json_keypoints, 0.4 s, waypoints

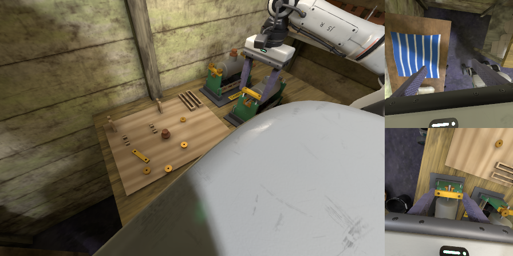R 292 -541 177, 0 0 -100, 100 -8 0, 78. L 466 398 295, 0 0 -100, 0 -100 0, 128. Base. Head -46 50. Camera 123 -55 529, 45 -46 -77, -72 -70 0
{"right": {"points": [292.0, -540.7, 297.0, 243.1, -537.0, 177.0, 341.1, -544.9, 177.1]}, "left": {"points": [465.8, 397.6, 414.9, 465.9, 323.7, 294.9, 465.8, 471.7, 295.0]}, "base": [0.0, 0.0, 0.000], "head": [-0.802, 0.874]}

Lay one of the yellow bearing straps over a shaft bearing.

{"right": {"points": [293.2, -541.0, 295.1, 248.4, -537.2, 175.1, 338.1, -544.3, 175.1]}, "left": {"points": [466.1, 397.5, 415.2, 466.2, 323.5, 295.2, 466.1, 471.5, 295.3]}}
